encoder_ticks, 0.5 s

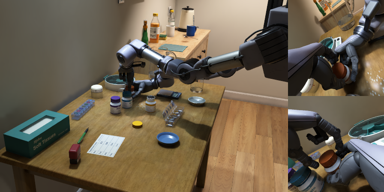R joints 46 -20 37 46 -31 8, 711 122 33, 10 90 -42, 99 -11 0, 48, tips 15 12 125, 23 73 126, 5 78 126, -11 40 66, -27 38 60. L joints 57 -6 47 24 -79 -49, 709 121 79, 0 0 -100, -59 81 0, 55, tips 15 -12 124, 24 -82 125, 5 -82 125, -11 -40 66, -27 -37 60. Torso joints 476. Base. Camera -178 1282 640, 52 -76 -39, -82 -58 3
2567,1823,2472,2571,1692,2142,48,15,12,125,23,73,126,5,78,126,-11,40,66,-27,38,60,2695,1976,2582,2324,1145,1495,55,15,-12,124,24,-82,125,5,-82,125,-11,-40,66,-27,-37,60,476,0,0,2048

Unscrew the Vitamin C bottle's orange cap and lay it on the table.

2567,1823,2473,2570,1691,2142,27,19,56,111,21,50,119,5,56,119,-11,40,61,-27,38,56,2690,1974,2590,2319,1145,1502,48,15,-17,124,24,-77,125,5,-77,125,-11,-40,66,-27,-37,60,476,0,0,2048
